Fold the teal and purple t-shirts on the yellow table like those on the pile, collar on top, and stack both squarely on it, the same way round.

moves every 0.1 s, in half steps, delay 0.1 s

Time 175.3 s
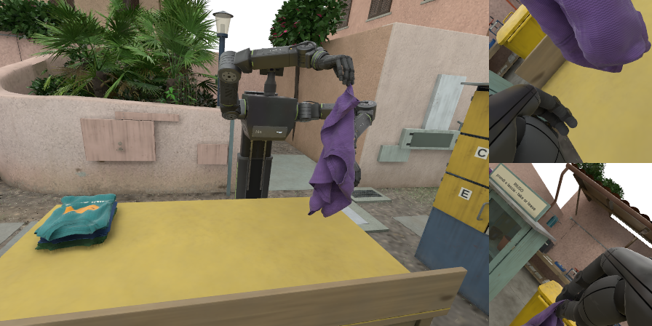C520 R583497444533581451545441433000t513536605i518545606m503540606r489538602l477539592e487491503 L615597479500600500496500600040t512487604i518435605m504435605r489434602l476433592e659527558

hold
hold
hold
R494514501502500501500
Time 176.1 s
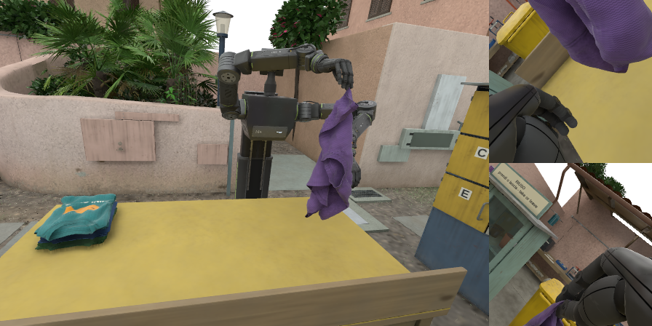C520 R583501444532582452546442432000t513536605i518545606m503540606r489538602l477539592e486492502 L615597479500600500496500600040t512487604i518435605m504435605r489434602l476433592e659527558

R478560492506500505500e485518487
R472558490506500505500e480518489
R466556488506504505500e479516491
R459554487507504504500e472520490
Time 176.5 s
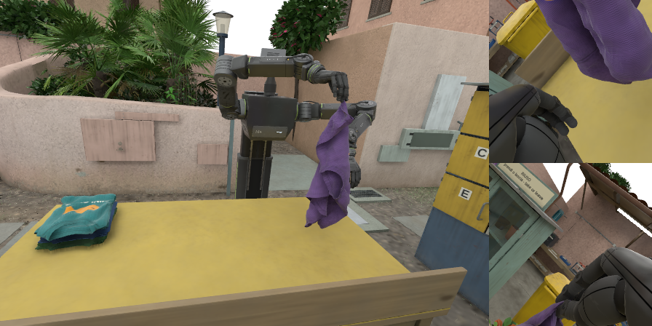C520 R580511442530584454547445431000t513536605i518545606m503540607r489538602l477539592e483495500 L615597479500600500496500600040t512487604i518435605m504435605r489434602l476433592e659527558

R447552485507506504500e464520491
R436550486507506504500e454520493
R425548484507506504500e447520495
R415548484506508505500t505535478e439522499
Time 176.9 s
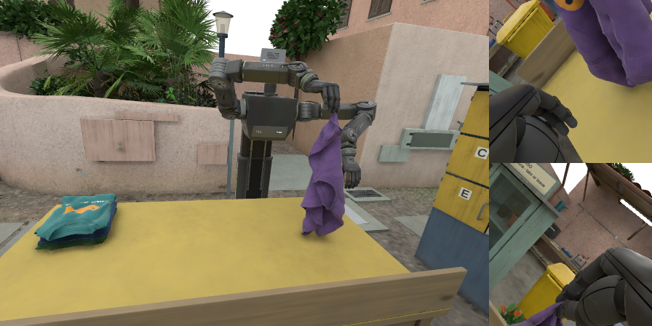C520 R572521439527586457546449427000t513536605i518545606m503540607r489538602l477539592e475499499 L615597479500600500496500600040t512487604i518435605m504435605r489434602l476433592e659527558

R407548483506508505500e435524501
R403548482506508505500e432526504
R402550481509508505500e432526506
R403554482509508505500e436528509
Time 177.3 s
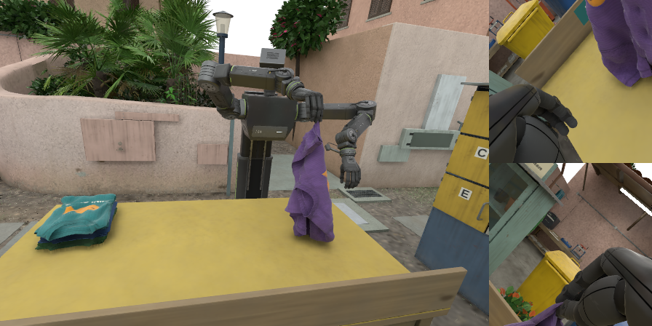C520 R558528436523588459544453424000t513536605i518545606m503540607r489538602l477539592e464502499 L615597479500600500496500600040t512487604i518435605m504435605r489434602l476433592e659527558

R406558482509508505500e441530508
R409562482509508505500e444532508
R412564481509510505500e448532509
R412566481510510503500e451532509
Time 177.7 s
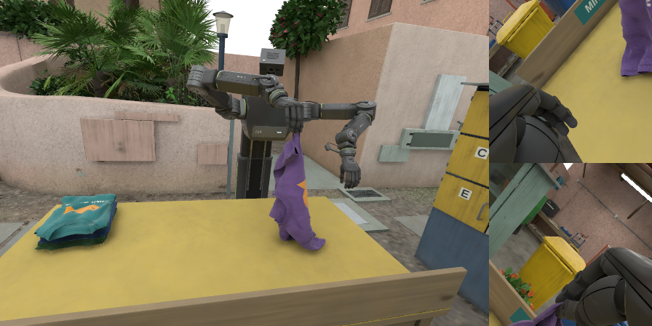C520 R543538433520590462542457420000t513536605i518545606m503540607r489538602l477539592e455507501 L615597479500600500496500600040t512487604i518435605m504435605r489434602l476433592e659527558

R412568481510510503500
R412568481512510505500
R410570483511512506500
R410572483511512506500
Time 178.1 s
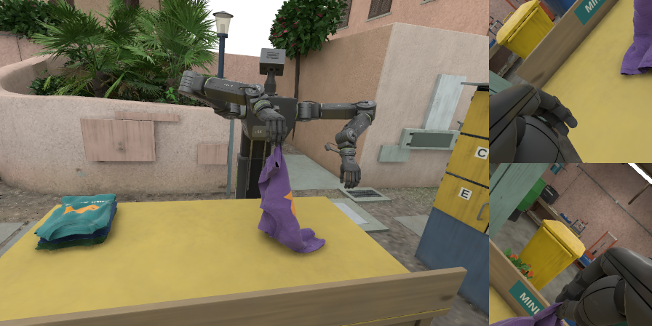C520 R529549430516593466538463415000t513536605i518545606m503540607r489538602l477539592e447513503 L615597479500600500496500600040t512487604i518435605m504435605r489434602l476433592e659527558

R412574481509512505500
R413574483509510505500e466532513
R413576483509510505500e471528513
R416576482509510505500
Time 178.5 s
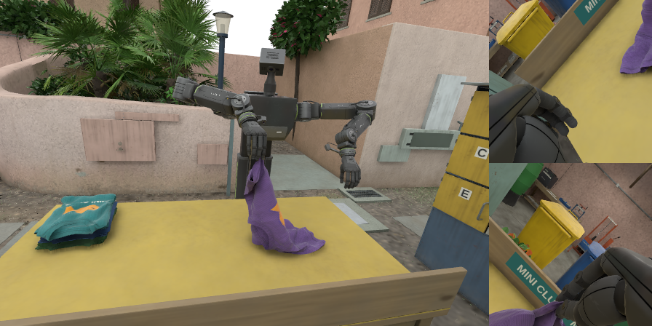C520 R517559427512595470534468412000t513536605i518545606m503540606r489538602l477539592e442517504 L615597479500600500496500600040t512487604i518435605m504435605r489434602l476433592e659527558

R416578482509510505500
R420578483510510503500
R422580485510508503500
R423580486509508502500
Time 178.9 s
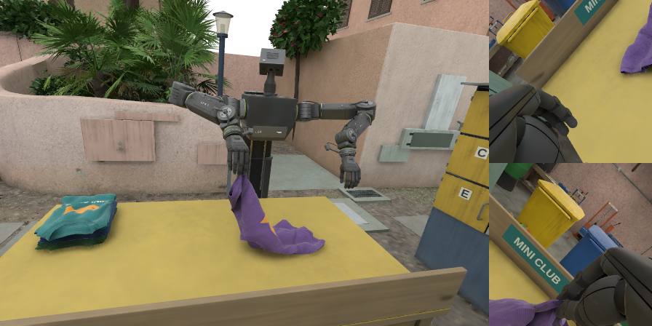C520 R504572424508596474530473409000t513536605i518545606m503540606r489538602l477539592e437522507 L615597479500600500496500600040t512487604i518435605m504435605r489434602l476433592e659527558

R425582487507506504500
R428584487507506504500e493524502
R431582487507506504500e496528499
R433580486507506501500e497534497
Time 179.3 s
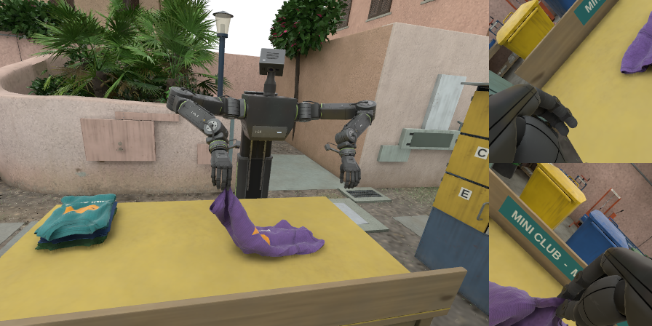C520 R492585421506598479527478406000t513536605i518545606m503540606r489538602l477539592e435527508 L615597479500600500496500600040t512487604i518435605m504435605r489434602l476433592e659527558

R433580486507508501500e497540497
R435578488506506502500
R434576489507506504500
R436574489507506504500
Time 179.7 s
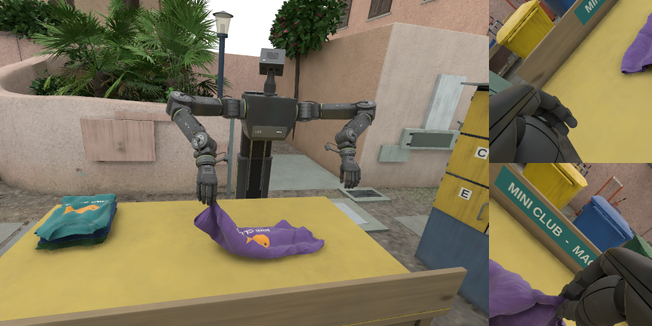C520 R480599419505598483524483404000t513536604i518545606m503540606r489538602l477539592e434534507 L615597479500600500496500600040t512487604i518435605m504435605r489434602l476433592e659527558

R439572489506506502500
R442568488506504502500e510536490 Le498500496
R444566490506502502500
R444562490
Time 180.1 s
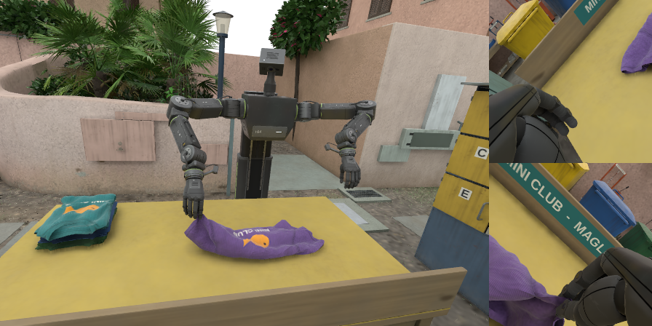C520 R470611417503599487522487403000t513536604i518545606m503540606r489538602l477539592e435539506 L615597479500600500496500600040t512487604i518435605m504435605r489434602l476433592e659527558

R445560491504502501500
R448556491504502501500
R452552492504500501500
R455550491504500501500
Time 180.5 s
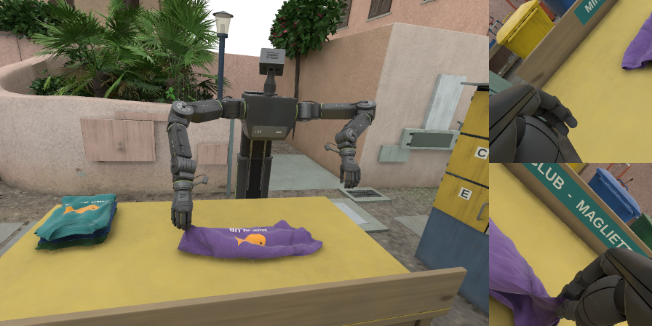C520 R463620415502599490521490403000t513537604i518545606m503540606r489538602l477539592e437542505 L615597479500600500496500600040t512487604i518435605m504435605r489434602l476433592e659527558

R457546493503500503500
R461544494503500503500
R465538495503500503500
R476526498
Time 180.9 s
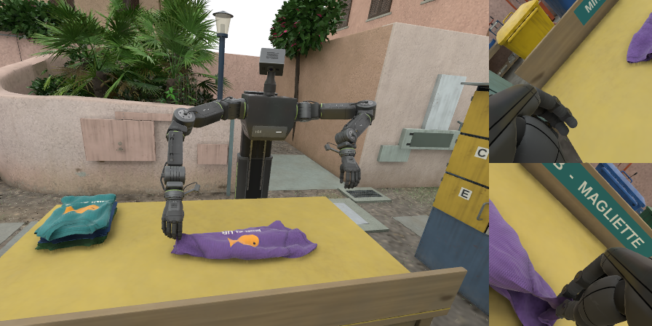C520 R455628413502600493521492403000t513537604i518545606m503539606r489538602l477539592e440551504 L615597479500600500496500600040t512487604i518435605m504435605r489434602l476433592e659527558

R487514500
hold
hold
hold
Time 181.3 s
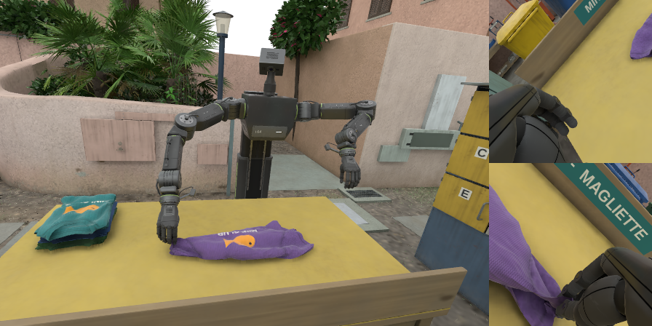C520 R453631413501600493521493403000t513537604i518545606m503539606r489538602l477539592e441554504 L615597479500600500496500600040t512487604i518435605m504435605r489434602l476433592e659527558

hold
hold
hold
R505498504
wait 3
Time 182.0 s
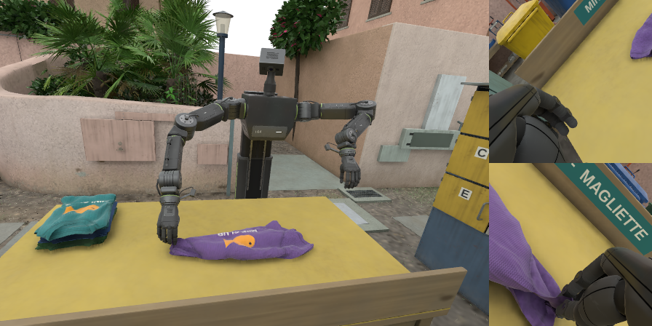C520 R453631413501600493521493403000t513537604i518545606m503539606r489538602l477539592e441554504 L615597479500600500496500600040t512487604i518435605m504435605r489434602l476433592e659527558

hold
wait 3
R502496504 B500499500
R506496505 B501498500
R508496506 B501497500
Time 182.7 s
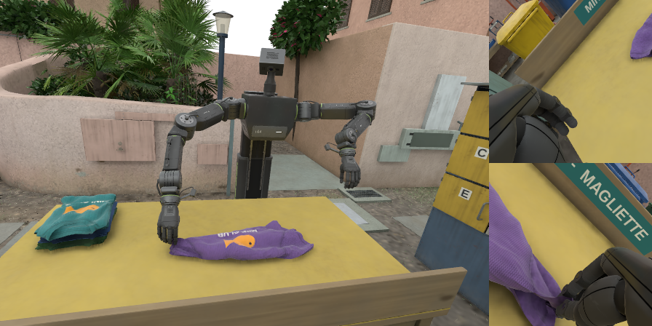C520 R453631413501600493521493403000t513537604i518545606m503539606r489538602l477539592e441553504 L615597479500600500496500600040t512487604i518435605m504435605r489434602l476433592e658527558

R509498508 B502496500
R511498509 B502496500
R514498511 B503495500
R515498513 B503494500
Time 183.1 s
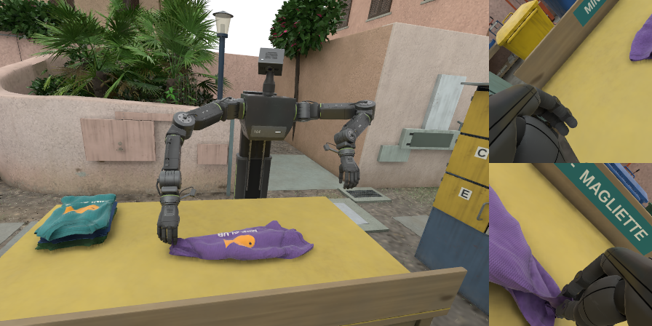C520 R453631413501600493521493403000t513537604i518545606m503539606r489538602l477539592e439552503 L613597477500600500496500600040t512487604i518435605m504435605r489434602l476433592e657527557

R519498515 B503492500
R519498515 B503491500
R522498518e501478496 B504491499
R523498519e504474493 B505490499
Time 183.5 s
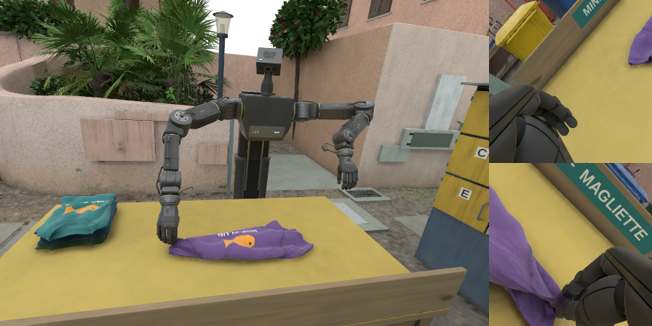C520 R453631412501600493521493403000t513537604i518545606m503539606r489538602l477539592e435550500 L610597475500600500496500600040t512487604i518435605m504435605r489434602l476433592e654527555

R526498522 B505489500
R529498521 B505489500
R529498524 B505488500
R531498528 B506486500
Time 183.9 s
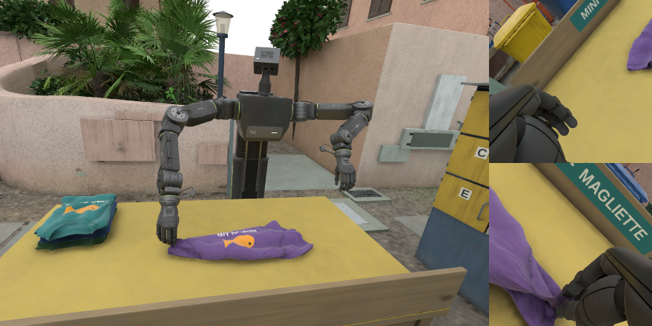C520 R453631412501600493521493402000t513537604i518545606m503539606r489538602l477539592e432546498 L607597472500600500496500600040t512487604i518435605m504435605r489434602l476433592e651527552

R527500530501500498500 B506484500
R521508525e496500502 B506483500
R516512521e497498503 B506483499
R517510520 B506484499
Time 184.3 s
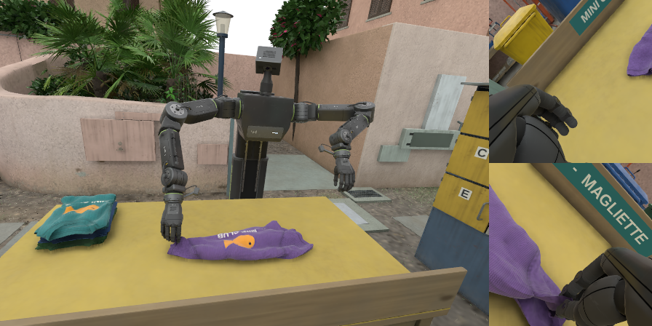C520 R455630413500600493521494403000t513537604i518545606m503539606r489538602l477539592e426545495 L604597469499600500496500600040t512487604i518435605m504435605r489434602l476433592e646527547

R522510518 B506485499
R532506518 B507486499
R536502522500498500500 B507486499
R538500523 B507486500
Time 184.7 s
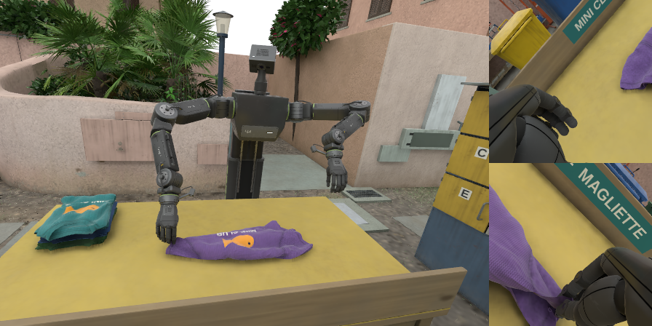C520 R452630413501600493521493402000t513537604i518545606m503539606r489538602l477539592e416546492 L595596464500600500497500600040t512487604i518435605m504435605r489434602l476433592e637526539

R538502526 B507485500
R535502526 B508485500
R535504526 B508484499
R538504526 B507484499
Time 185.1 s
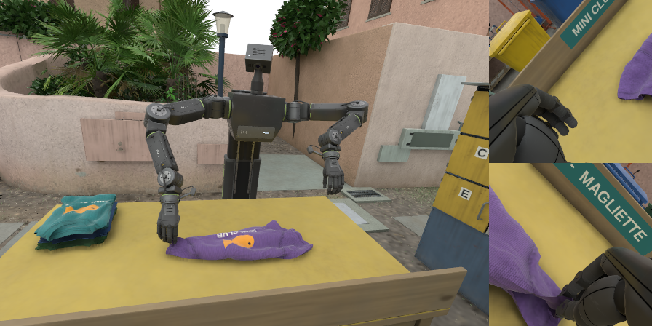C520 R453631412501600493522493403000t513537604i518545606m503539606r489538602l477539592e409548489 L589596459500600500496500600040t512487604i518435605m504435605r489434602l476433592e631526535

R540502527 B506483499
R540498533 B506483499
R539496535 B506484499
R539498535 B506484499
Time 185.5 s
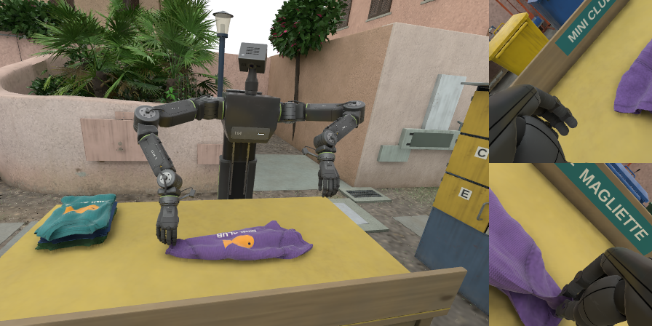C520 R453631412501600494521493403000t513537604i518545606m503539606r489538602l477539592e403549487 L583597454500600500497500600040t512487604i518435605m504435605r489434602l476433592e627526532

R540498533 B506484499
R540498533 B507484500
R537500531e523502478 B507485500
R537500528 B507486500
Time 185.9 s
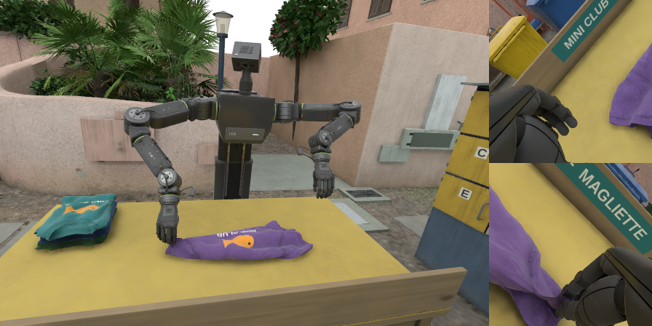C520 R453631413501600493521493402000t513537604i518545606m503539606r489538602l477539592e395550483 L577596450500600500497500600040t512487604i518435605m504435605r489434602l476433592e621526530

R534500528 B507486500
R532500527 B507487500
R528502526 B507487500
R526504524 B506488500
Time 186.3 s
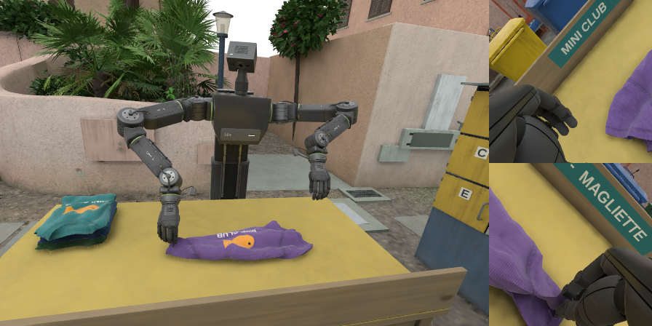C520 R453630413501600493521493402000t513537604i518545606m503539606r489538602l477539592e392550479 L573596447500600500497500600040t512487604i518435605m504435605r489434602l476433592e617527527

R525504523 B505488500
R526502522 B505489500
R523500519 B505490500
R522502518 B504491500
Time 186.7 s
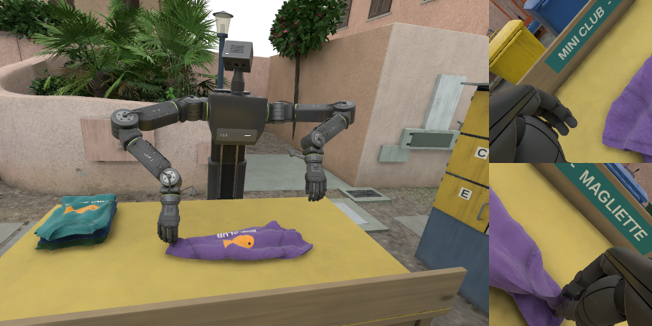C520 R454630413501600493521493402000t513537604i518545606m503539606r489538602l477539592e389551475 L568596444500600500497500600040t512487604i518435605m504435605r489434602l476433592e613527524

R519504515 B503491500
R517502517 B503492500
R513502516 B503493500
R511502515 B503494500
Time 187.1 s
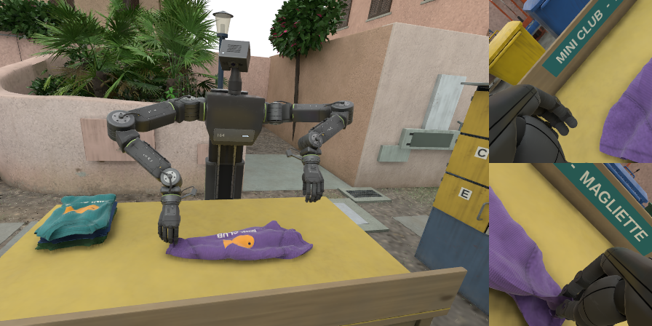C520 R454630413501600493521493402000t513537604i518545606m503539606r489538602l477539592e387552472 L565596442500600500497500600040t512487604i518435605m504435605r489434602l476433592e610527521

R511502512 B502495500
R508502509 B502496500
R506502508
B501498500
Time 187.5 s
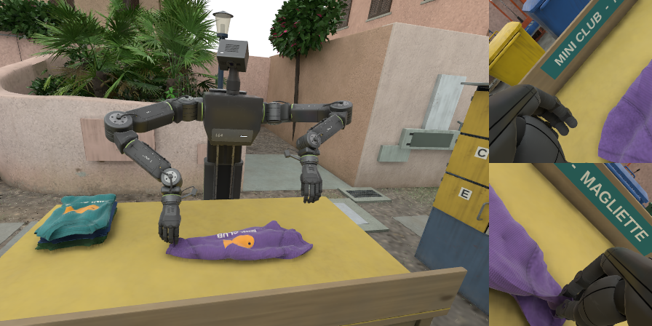C520 R454631413501600493521493402000t513537604i518545606m503539606r489538602l477539592e385552470 L563596440500600500497500600040t512487604i518435605m504435605r489434602l476433592e607527520

hold
hold
R497502503
hold
hold
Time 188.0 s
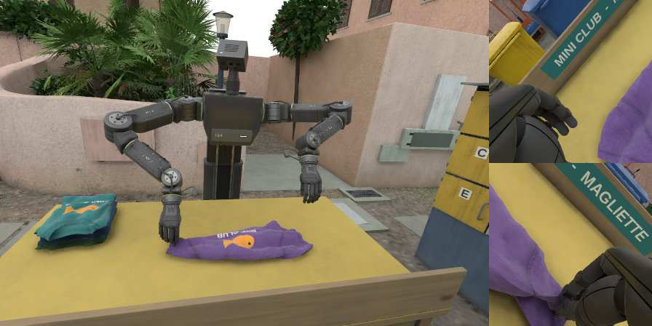C520 R454631413501600493521493402000t513537604i518545606m503539606r489538602l477539592e385553470 L563596440500600500497500600040t512487604i518435605m504435605r489434602l476433592e607527519

hold
R497500503 L497500503
hold
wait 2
L496502499500506500500t500499500i500502500m500502500r500502500
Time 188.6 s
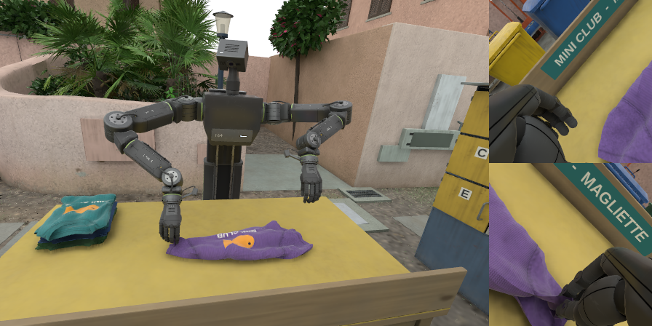C520 R455630413501600493521493402000t513537604i518545606m503539606r489538602l477539592e385552470 L563596440500600500497500600040t512487604i518435605m504435605r489434602l476433592e607527520

L498502496498512499500t501496500m500501500l500502500
L499504492500520500500t501487498i500507499m500503499
L502508488500524500500t501496500i500502500m500501500
L500512487500528500500t500502500i500499500
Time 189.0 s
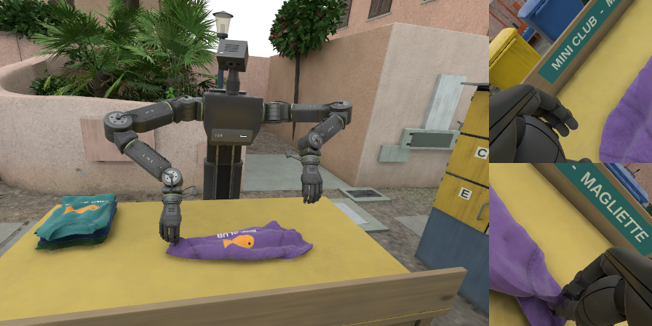C520 R455630413501600493521493402000t513537604i518545606m503539606r489538602l477539592e385552470 L564597439500600500506500600028t513479603i518439605m504437605r489436602l476435592e607527520

L501516486500532500500t500506501e499520492
L500520484500534500500i500499500
L500526484500536500500
L499532486500538500500
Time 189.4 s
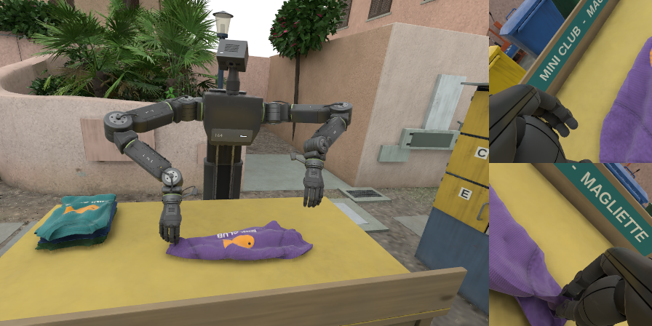C520 R455630413501600493521493402000t513537604i518545606m503539606r489538602l477539592e385552470 L565599436500600500521500598035t513484604i518437605m504437605r489436602l476435592e607528519

L499536486500538500500
L499540486500538500500
L499542486500538500500
L499546486499538502500
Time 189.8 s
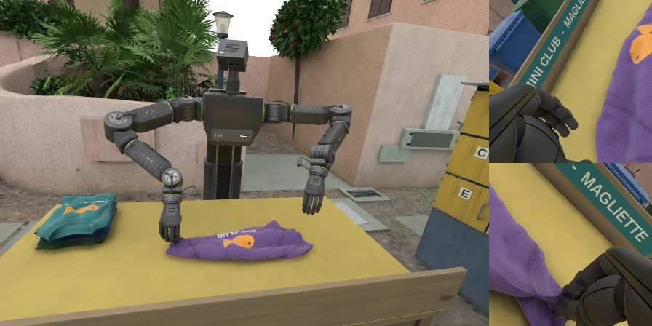C520 R455630413501600493521493402000t513537604i518545606m503539606r489538602l477539592e385552470 L565605433500600500541500591035t513484604i518437605m504437605r489436602l476435592e606530517

L499548486499538502500
L500548487497536500500
L499550489498536499500
L499556492497532500500
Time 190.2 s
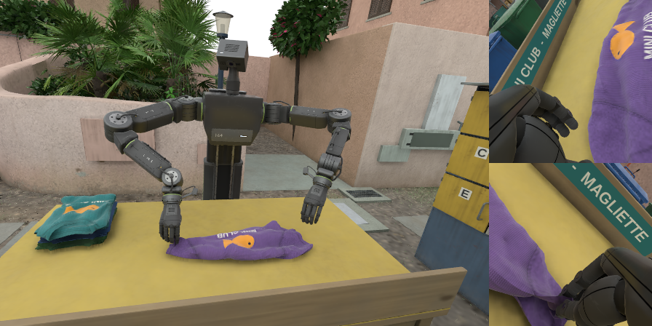C520 R455630413501600493521493402000t513537604i518545606m503539606r489538602l477539592e385552470 L566612430499600500558500581035t513484604i518437605m504437605r489436602l476435592e605535513

L498562493497530500500
L497566495497526500500
L497562495497522500500
L496544499
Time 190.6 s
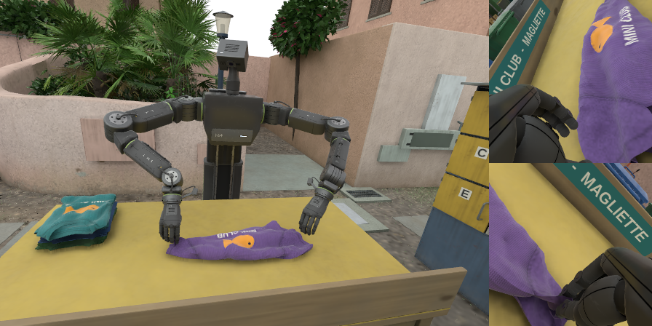C520 R455630413501600493521493402000t513537604i518545606m503539606r489538602l477539592e385552470 L567623428499600499572501570035t513484604i518437605m504437605r489436602l476435592e602546509

L496524502497508500500
hold
hold
hold
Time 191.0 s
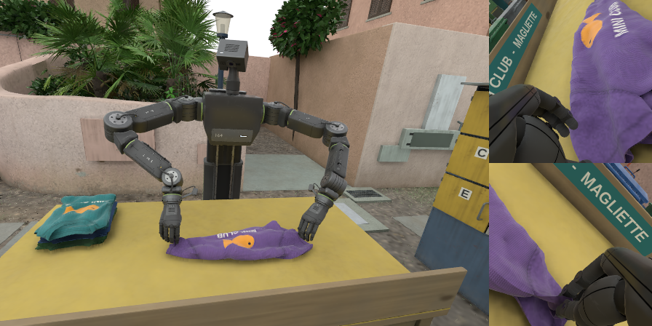C520 R455630413501600493521493402000t513537604i518545606m503539606r489538602l477539592e385552470 L567626428498600498574503567035t513484604i518437605m504437605r489436602l476435592e601549509

hold
L495500503501500498500
hold
L495502503
L497508503
L499518502e484522484
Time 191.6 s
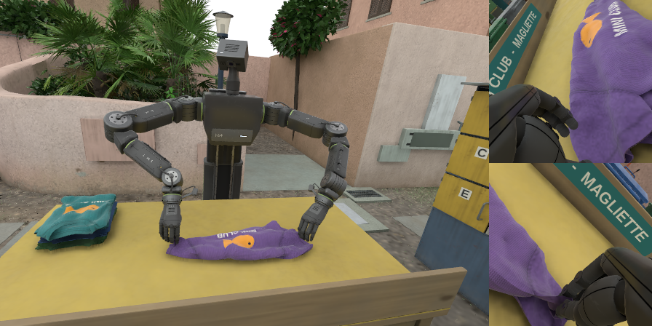C520 R455630413501600493521493402000t513537604i518545606m503539606r489538602l477539592e385552470 L567626428498600499574502567035t513484604i518437605m504437605r489436602l476435592e601550509

L500526500
L498532499
L498534499500500497500
L498532499
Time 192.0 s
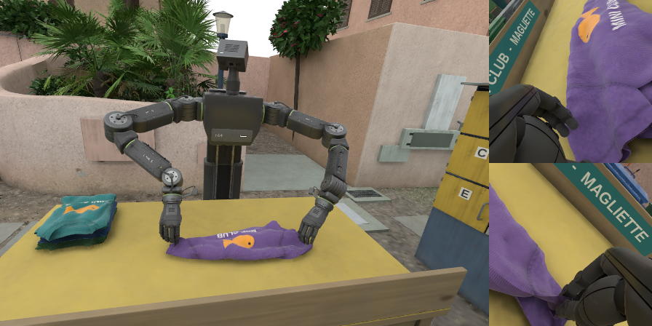C520 R455630413501600493521493402000t513537604i518545606m503539606r489538602l477539592e385552470 L567631427498600499574502567035t513484604i518437605m504437605r489436602l476435592e600552507

L500530500
L499522502501500498500
hold
hold
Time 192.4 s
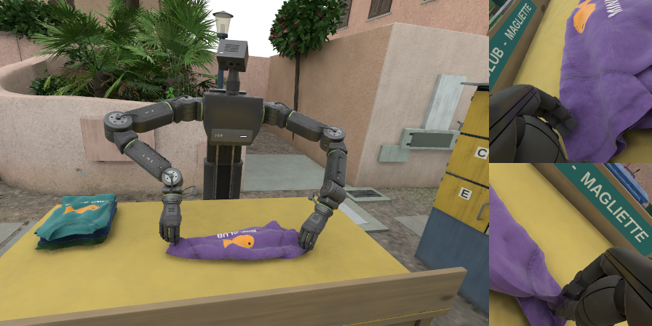C520 R455630413501600493521493402000t513537604i518545606m503539606r489538602l477539592e385552470 L568635426499600499574502567035t513484604i518437605m504437605r489436602l476435592e598555506

hold
hold
hold
hold
L496498502
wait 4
